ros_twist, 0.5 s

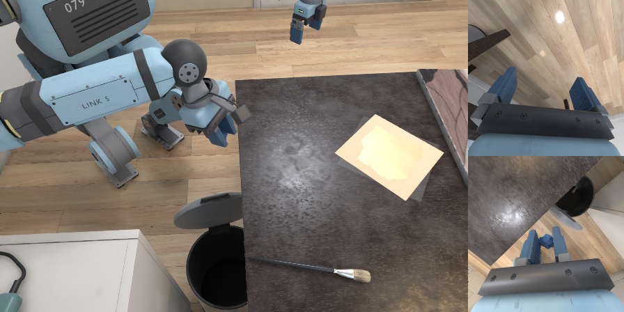R 673 -83 799, 28 16 -95, 20 -97 -10, 25. L 521 447 717, 0 0 -100, 0 100 0, 94. Camera 977 -355 1276, -42 42 -81, 73 68 -3

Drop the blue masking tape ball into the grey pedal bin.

right_twist: {linear: {x: 0.034, y: -0.144, z: -0.183}, angular: {x: -0.03, y: 0.06, z: -0.11}}
right_gripper: {position: 0.021}
left_twist: {linear: {x: 0.000, y: 0.000, z: 0.000}, angular: {x: 0.00, y: 0.00, z: 0.00}}
left_gripper: {position: 0.094}
